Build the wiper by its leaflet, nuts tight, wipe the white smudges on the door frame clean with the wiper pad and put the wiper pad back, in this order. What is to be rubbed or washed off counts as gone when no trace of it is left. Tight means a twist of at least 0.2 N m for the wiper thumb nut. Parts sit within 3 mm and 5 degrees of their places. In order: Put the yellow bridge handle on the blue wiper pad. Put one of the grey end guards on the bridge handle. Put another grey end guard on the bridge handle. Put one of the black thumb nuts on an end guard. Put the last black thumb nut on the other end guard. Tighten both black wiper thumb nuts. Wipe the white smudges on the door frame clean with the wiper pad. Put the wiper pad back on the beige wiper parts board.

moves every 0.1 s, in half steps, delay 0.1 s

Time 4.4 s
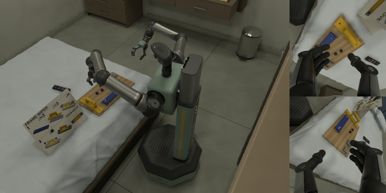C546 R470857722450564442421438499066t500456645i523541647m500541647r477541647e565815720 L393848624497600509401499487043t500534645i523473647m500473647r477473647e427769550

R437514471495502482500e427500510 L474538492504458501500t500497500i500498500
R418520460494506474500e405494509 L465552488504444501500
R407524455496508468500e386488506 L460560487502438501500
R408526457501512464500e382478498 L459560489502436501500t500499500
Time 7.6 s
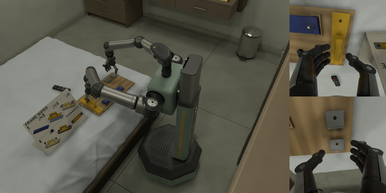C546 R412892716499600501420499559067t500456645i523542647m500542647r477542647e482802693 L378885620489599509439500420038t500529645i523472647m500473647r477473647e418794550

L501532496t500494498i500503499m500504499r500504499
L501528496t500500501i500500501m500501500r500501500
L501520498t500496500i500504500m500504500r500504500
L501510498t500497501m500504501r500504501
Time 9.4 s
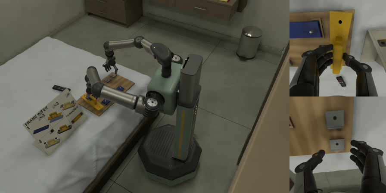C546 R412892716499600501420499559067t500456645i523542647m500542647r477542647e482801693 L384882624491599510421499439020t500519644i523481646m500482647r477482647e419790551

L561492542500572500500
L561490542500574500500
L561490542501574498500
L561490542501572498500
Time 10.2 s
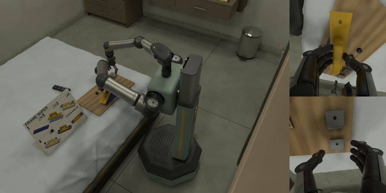C546 R412893716499600501420499559067t500456645i523542647m500542647r477542647e482802693 L409879642505599512407500538020t500519644i523481646m500481647r477481647e427782566

L532504520503540500500
L511510505
L500508497
hold
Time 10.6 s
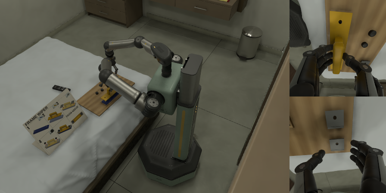C546 R412893716499600501420499559067t500456645i523542647m500542647r477542647e482802693 L414880646508599511420500559020t500519644i523481646m500482647r477481647e429782569

L501498498500500500500
hold
hold
hold
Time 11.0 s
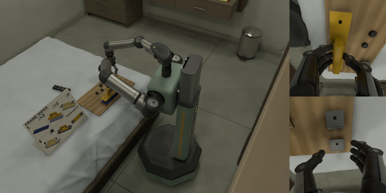C546 R412893716499600501420499559067t500456645i523542647m500542647r477542647e482801693 L414881646508599511420500559020t500519644i523481646m500482647r477481647e429782569

L500502497
L500508497498502499500
L501514498
L503516500
L501518498
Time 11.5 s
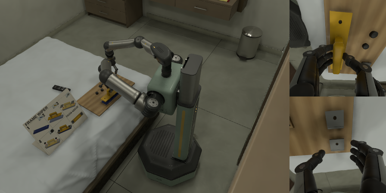C546 R412893716499600501420499559067t500456645i523542647m500542647r477542647e482801693 L414883646509599509420501560020t500519644i523481646m500482647r477482647e429784571

L500518497
L500518497
L501518498
L502510497
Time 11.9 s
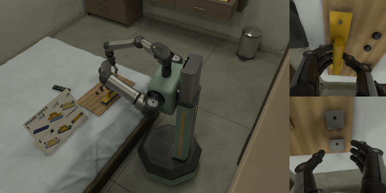C546 R412893716499600501420499559067t500456645i523542647m500542647r477542647e482801693 L414888647509599510420501560020t500519644i523481646m500482647r477482647e429787571

hold
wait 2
L501500498t500485494i500505499m500512496r500505498
Lt500496502i500491503m500495503r500486504
Lt500525507i500451502m500470505r500455503
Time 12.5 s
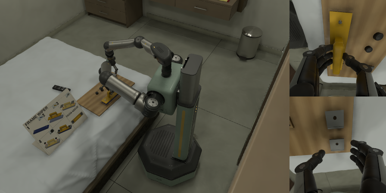C546 R412892716499600501420499559067t500456645i523542647m500542647r477542647e482802693 L414888647509599510420501560021t500519645i523480647m500480647r477479647e429787571

Lt500548504i500425488m500461504r500432492
Lt500551499i500430480m500458498r500438485
Lt500537495m500469495
Lt500521494m500480495r500484490
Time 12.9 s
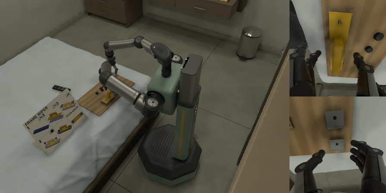C546 R412893716499600501420499559067t500456645i523542647m500542647r477542647e482802693 L414889646509599510420501560110t500564649i523405635m500437650r477411639e429787571

Lt500511496i500493494r500488491
Lt500507497i500496497r500490492
R504504498t500503500i500497500m500497500r500497500 L500484497t500505498
R504518498500502503500i500499500m500499500r500499500 L501458496t500502499
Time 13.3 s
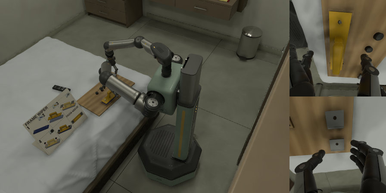C546 R412893716499600501420499559067t500457645i523541647m500541647r477541647e482802693 L414888646509599510420501560126t500575645i523397629m500426647r477399630e429787571

R504528498t500507500i500496500m500496500r500496500 L496442488501496498500t500497500m500503500
R504530498t500502500i500498500m500498500r500498500 L490444473501488498500t500493500m500507500
R502530497t500504500i500498500m500498500r500498500 L478456448503478500500t500490500m500510500
R502530497t500499500 L466470420504468501500t500489499m500510499
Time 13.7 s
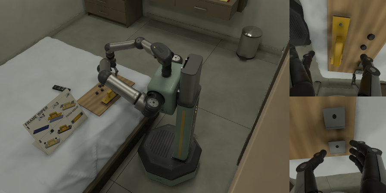C546 R412901716498600501420498560060t500461645i523539647m500539647r477539647e482806694 L410876639508599512413500550115t500567645i523397629m500435647r477398629e427780562

R505524496499500502500t500503500i500497500m500497500r500497500 L457478404504460501500t500491499m500510499e469486395
R504512498t500505500i500493500m500493500r500493500 L457480401506458499500t500492500m500510500e475488392
R503504500i500495500m500495500r500495500 L458480402506460499500t500494500m500510500
R501500498t500505500i500495500m500495500r500495500 L457480401504460501500t500494500m500511500
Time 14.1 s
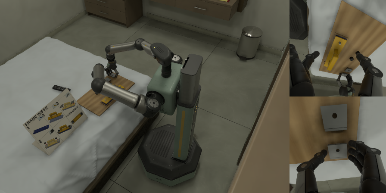C546 R413904716497600500420498560052t500464645i523534647m500534647r477534647e483808695 L401873620504598518403499525096t500559645i523397629m500446647r477398629e420777538

Rt500505500i500495500m500495500r500495500 L457480401504460501500t500493500m500511500
Rt500502500i500499500m500499500r500499500 L457480401504458501500t500492500m500511500
Rt500506498i500497499m500497499r500497499 L458482402504458501500t500492500m500512500e507502410
Rt500511497i500495499m500495499r500495499 L458480402504460501500t500492500m500512500e512502413
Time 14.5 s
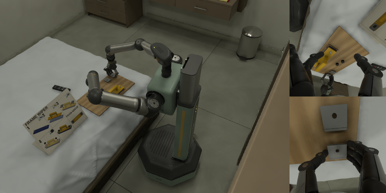C546 R413904716497600500420498560047t500466645i523532647m500532647r477532647e483808694 L391869599497598522400498494076t500552645i523397629m500459647r477398629e420778516

R506486492t500514497i500493499m500493499r500493499 L458480402506460499500t500491500m500511500e517506417
R513466482t500512497 L457482401506458499500t500491500m500505500
R523456460t500513498i500492499m500492499r500492499 L457482404504458501500t500491500m500504500
R537464430e537464531 L457480404504460501500t500491500
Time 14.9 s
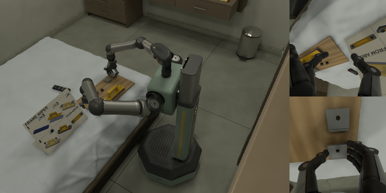C546 R416897709497600501420497560045t500468645i523531647m500531647r477531647e487804698 L380864576489596525409500460056t500542645i523397629m500468647r477398629e424780496

R545474412 L468484427502470501500t500490500
R548478407 L485492465500484500500t500499499m500503499
R547478408 L499498494t500496499i500502502m500510498r500502502
R547478408 Lt500498500i500501500m500501500r500500499
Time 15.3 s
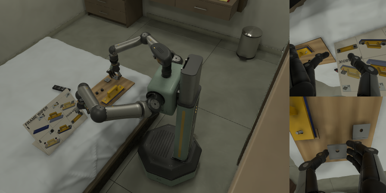C546 R425892689497600501420497560045t500468645i523530647m500531647r477530647e495799704 L377863569487596524413500450045t500536645i523398629m500474646r477398630e427781490

R545476407e508484503 Lt500495500
R545478407t500512497i500494499m500494499r500494499e500466493 Lt500497500m500499500
R539486427e495470489 Lt500497500i500496496m500497500r500496496
R521500463e495492494 Li500496496m500498500r500496496
